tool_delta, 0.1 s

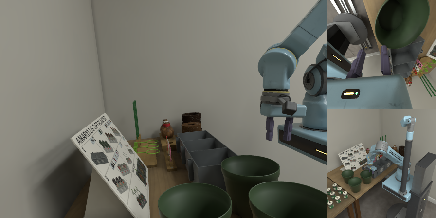R 275 171 573, -12 99 -1, -99 -12 -9, 38. Base. Camera 369, -1 12 99, 100 9 0

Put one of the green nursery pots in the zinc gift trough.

R501497541500500500485
